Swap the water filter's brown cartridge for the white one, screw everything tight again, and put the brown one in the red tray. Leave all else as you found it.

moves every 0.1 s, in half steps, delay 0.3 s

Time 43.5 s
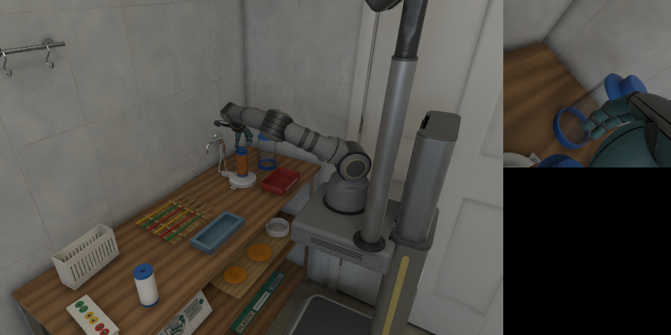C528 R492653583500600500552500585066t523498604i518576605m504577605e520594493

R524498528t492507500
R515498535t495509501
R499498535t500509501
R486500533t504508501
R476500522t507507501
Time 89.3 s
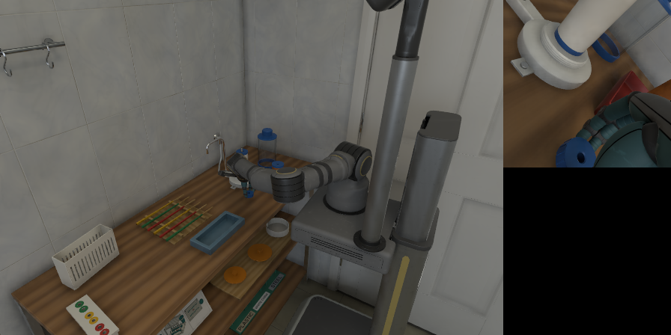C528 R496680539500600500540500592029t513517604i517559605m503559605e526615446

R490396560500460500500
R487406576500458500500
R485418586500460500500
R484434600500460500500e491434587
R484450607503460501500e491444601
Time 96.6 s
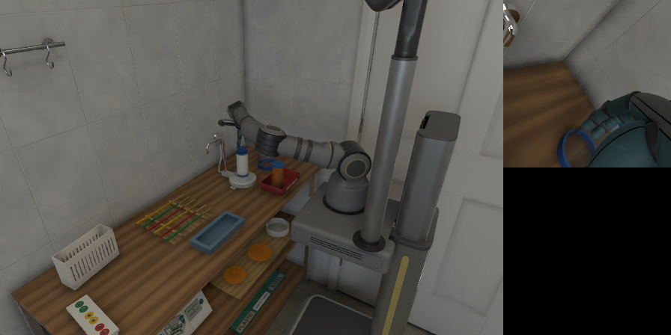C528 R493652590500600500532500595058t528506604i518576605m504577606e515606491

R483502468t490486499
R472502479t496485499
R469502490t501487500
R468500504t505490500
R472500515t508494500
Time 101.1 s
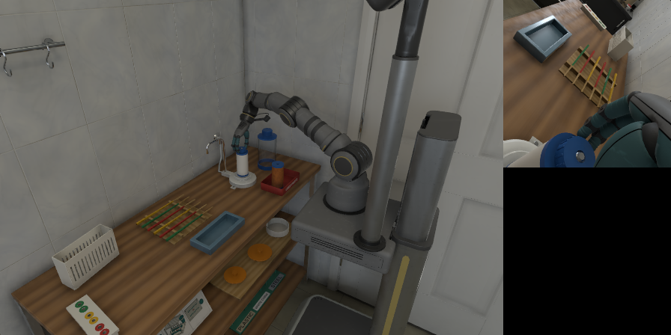C528 R489653577500600500433500426034t513514604i518563605m504559605e538596530

R500498500500550500500t501511498i499495499m500495499
R500498500500558500500t502513497i499493498
R500498500500560500500t502514497m500494499
R498498501501560502500t502516497i500491499m500492498
R498498501500560500500e497462454
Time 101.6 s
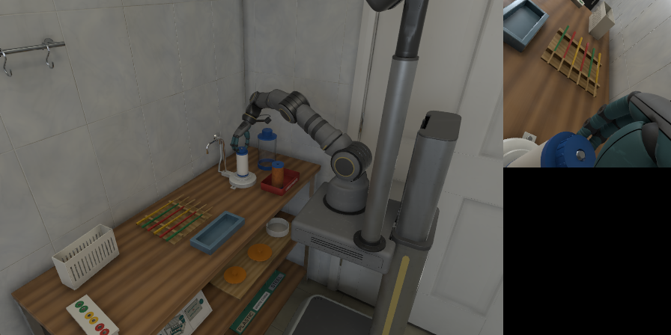C528 R489653578501600500416501445030t512517604i518560605m504559605e537590525

R500498500500560500500m500493498
R500500500500560500500t501517496i499491498
R500500500500560500500
R501500502500560500500t502519495i499490497
R501498502500560500500
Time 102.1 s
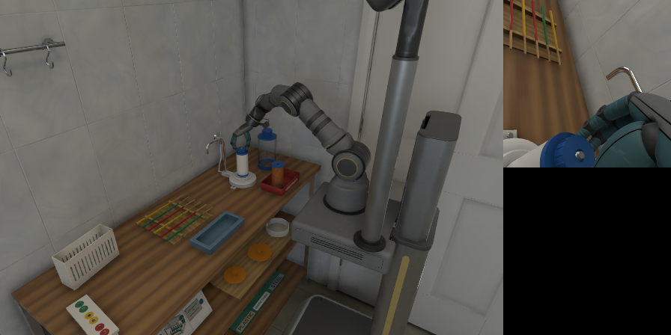C528 R489653578500600500401500489029t513517605i518559605m503558605e537580515

R501498502500560500500t503519495i500489497m501492497
R499498503500558500500t502520495e493488454
R498500501502558499500
R498498501502560499500i499488497
R500498500500560500500t502522494
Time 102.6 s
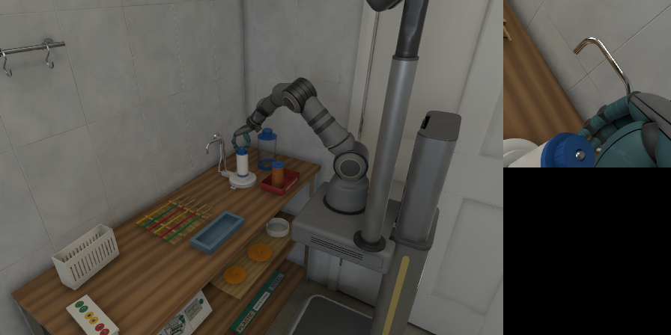C528 R489653578500600499406500535029t513517604i518559605m503558605e538574506

R501500502500560500500t503523493i499487496m500491497
R501500502500560500500
R501500502500560500500
R501500502500560500500e448552442
R499498503500560500500
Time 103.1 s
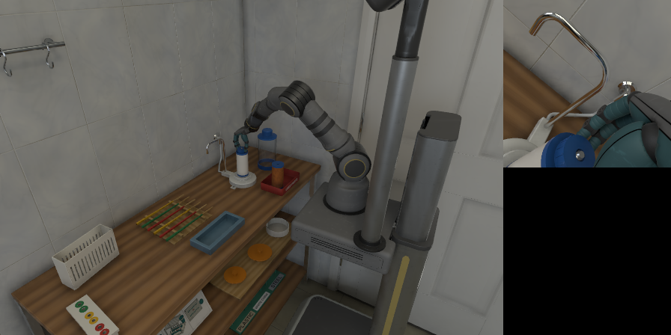C528 R489653578500600500432500573028t513518604i518559605m504558605e535574495

R499498503500560500500
R499498503500560500500
R501498502500558500500
R501498502502540499500
hold
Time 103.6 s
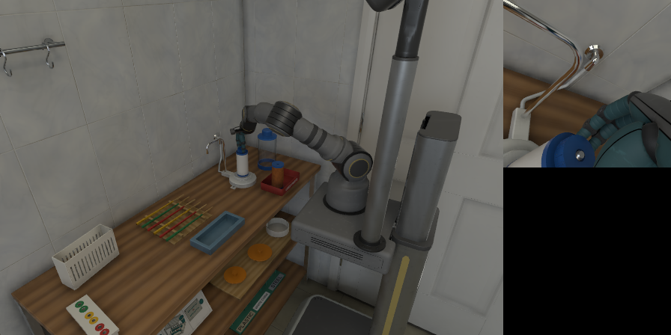C528 R489653578500600499472501596028t513517604i518559605m503558605e524585483

R501498502500506500500
hold
hold
R501498502500514500500
R501498502500528500500
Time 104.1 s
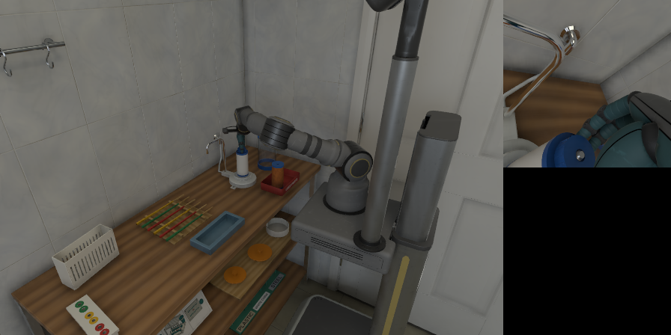C528 R489653578500600500494500600028t512517604i518559605m503558605e519594479

R501498502500542500500
R501498502500550500500
R501498502500554500500e483552514
R501498502500556500500
R501498502500556500500
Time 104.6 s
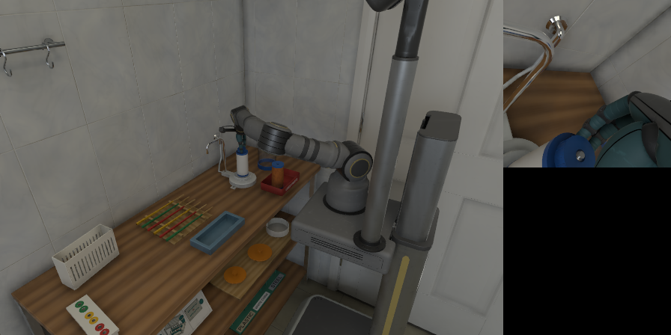C528 R489653578500600500511500599028t511517604i518559605m503558605e518598479

R501498502500556500500t505523494
R503498501500554500500
R501498502500554500500
R503498501500554500500
R503498501500554500500
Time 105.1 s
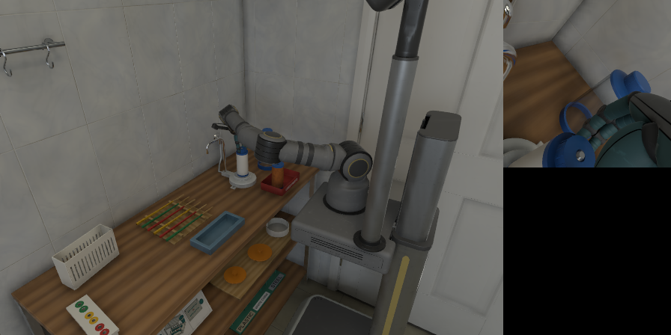C528 R489653578500600500552500586028t511517604i518559605m503558605e515608484

R504498500500544500500t507523494
R503498501500532500500
R503498501500522500500t510523493
R503498501500520500500
R504498500499520503500
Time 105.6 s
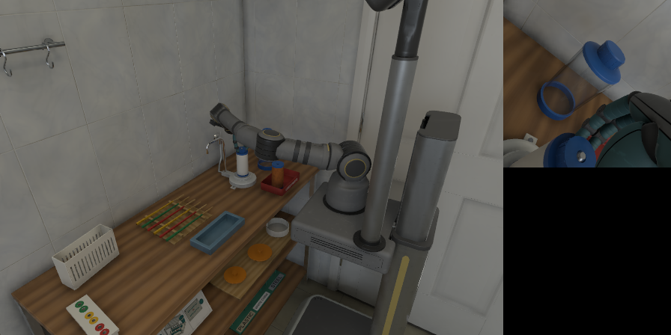C528 R489653578500600500580500560028t509518604i519558605m504559605e515611495

R504498500499520503500
R504498500498520501500t511523493
R504498498500520500500
R502498499500520500500
R502498499500520500500
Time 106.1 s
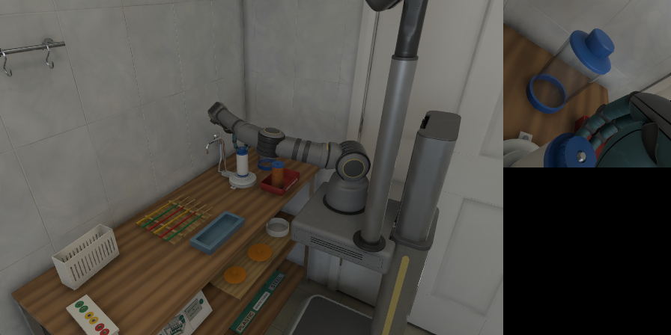C528 R489653578500600500588500548028t509518604i519558605m504559605e516612501

R502498499500500500500
Rt512523493i497488497
hold
hold
hold
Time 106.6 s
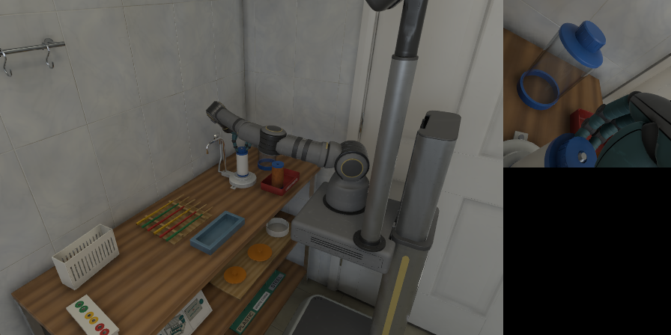C528 R489653578500600500591500541028t511518604i519558605m503559605e518612507

Rt510522494
Rt505511498i499494499m500495499
Rt499500500i500501500m500500501
Rt500499500m500501500
Rt500499500i500502500m500502500
Rt501499500i500502500m500502499
Rt501497500i500503500m500504500
Rt501493500i499508500m500508500
R501500502t500495500i499506500m500506500
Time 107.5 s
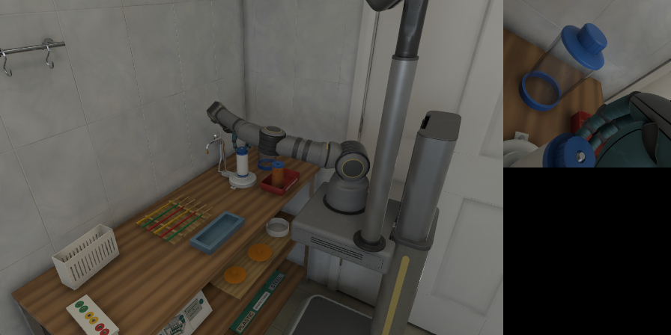C528 R489653578500600500591500542033t512515604i519561605m503561606e517612505

Rt500497500
Rt500501500i499500500m500500499
R501498502t500496500i500505500m500505500
R503494501t500491500i500510500m500510500
R501494502498474501500i500509500
R501494502498432501500t500497500i500501500m500502500
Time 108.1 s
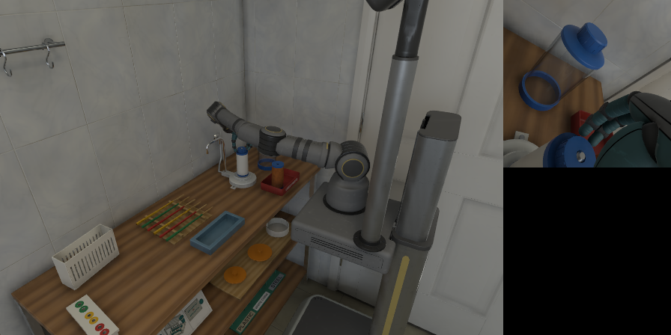C528 R489653578500600500591500542045t512510605i518568605m503568605e517612505

R501480502500420500500t500497500i500502500m500502500
R504454500502442499500t500497500i500503500m500502500e494470435
R515434515502464499500
R528430535500468500500
R543436554500460500500
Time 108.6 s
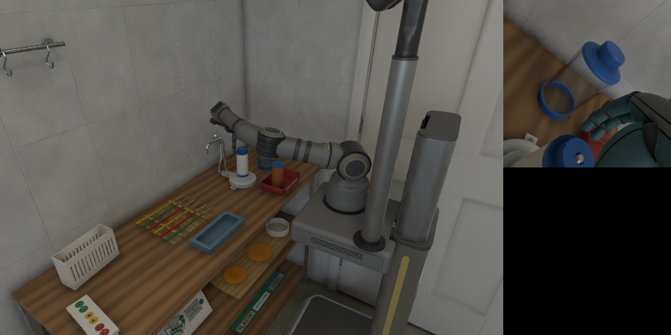C528 R489652578499600499575501567060t512503605i518575605m503576606e515609494

R554448566500456500500
R562460571502456499500
R564468574502456499500e521458530
R566474578502456499500e526458538
R566478578500456500500e532456546
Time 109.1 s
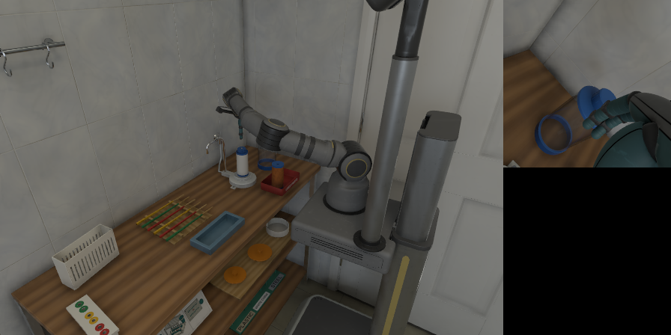C528 R496638586500600499550501586066t512500605i518579605m503578606e517600492

R566484578500456500500e539454554
R565490576500456500500e543458558
R554498566501462502500e542468555
R541506550501470502500
R526510531500480500500
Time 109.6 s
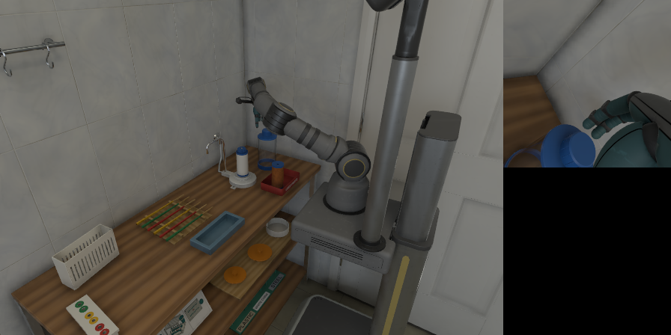C528 R510632603500600499519501598066t512500605i518579605m503578606e524590501

hold
hold
hold
R500502500
R499524498503500501500t500504500i500496500m500496500
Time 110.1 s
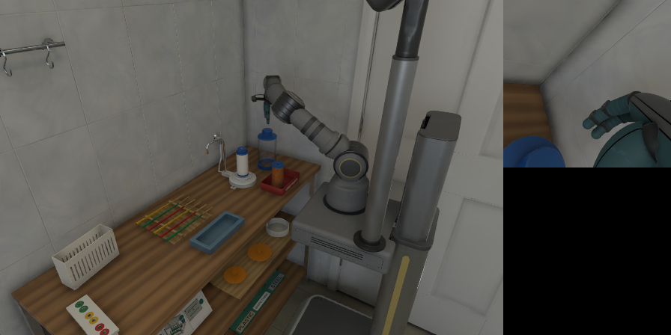C528 R519633614500600499497501600066t512500605i518579605m503578606e530585510

R498548496503498501500
R497560495t500502500i500499500m500500499
R498558496t501507500i500496500m500498499
R500550500t500502500i500499500m500499500
R500544500t500506500i500496500m500497500
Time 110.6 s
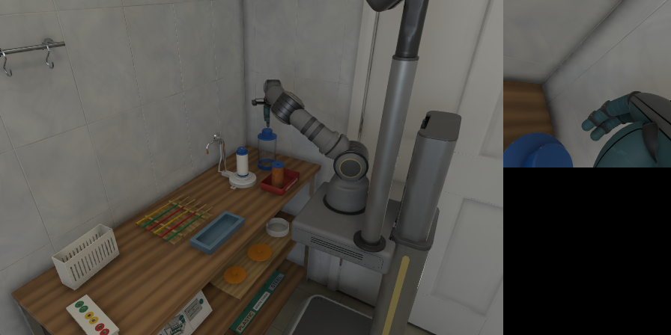C528 R518638613500600500496500600060t512503605i518575605m503575606e530585510

R500528500t500499500i500501500m500500501
hold
Ri500501500m500501500
R501500502t500502500i500498500m500497500
Rt500504500i500496500m500495500
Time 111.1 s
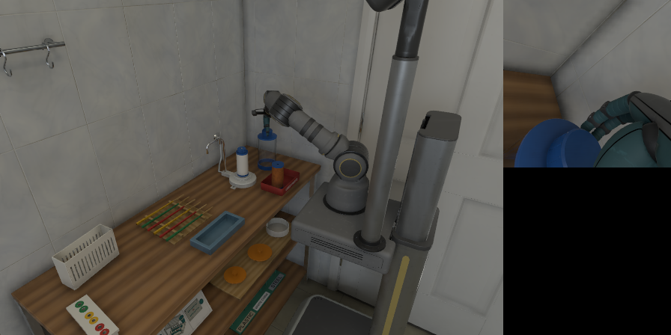C528 R518648613500600500496500600054t513507605i518573605m503574605e529587510

Ri500496500m500495500
Rt500504500i500496500m500495500
Rt500504500i500495500m500495500
Rt500499500i500495500m500495500
Ri500495500m500494500
Ri500495500m500500499
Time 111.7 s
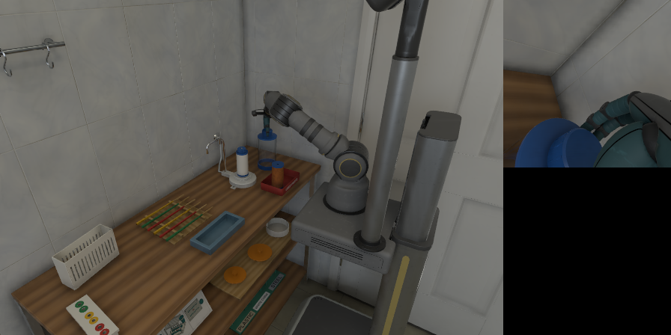C528 R518648613500600501496499600046t513510605i518569605m503568606e528588510

Ri500494500
Rt500501500i500499500m500498500
Rt500511499i500494499m500495499
Rt501521497i499489497m500492498
Rt502527495i499485496m500491498
hold
R500498500t502526495i500483496m501490498
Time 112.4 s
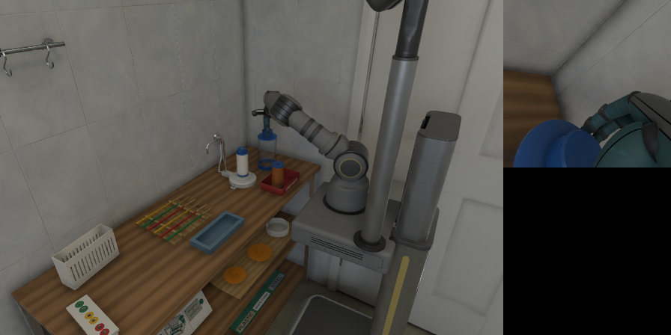C528 R518648613500600500496499600042t513508605i518563606m503564605e528588510

hold
hold
hold
R500472500500490500500
R499442498500478500500e521468497
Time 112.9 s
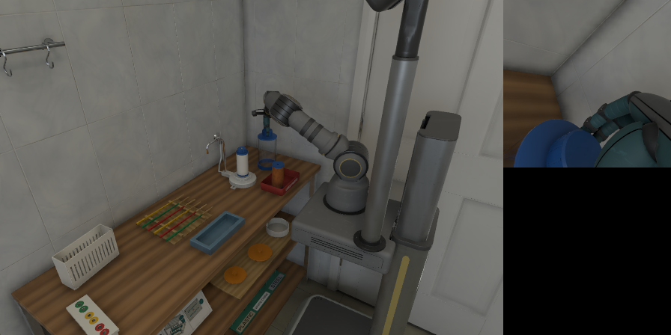C528 R518648613500600500496500600041t513509605i518562605m503563605e528588510

R497410495500466500500e535454497
R492394490500460500500e541448496
R486386483500456500500e545448494
R479386475500456500500
R473390467500456500500
